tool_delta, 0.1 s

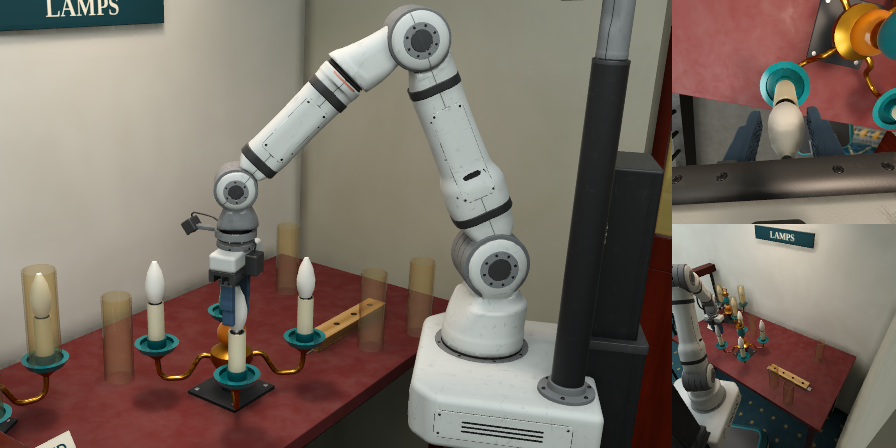R -149 580 1306, 0 100 0, 31 0 95, 45. Camera 809, 1 30 95, 100 -4 0

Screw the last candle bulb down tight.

R499501500500500478484
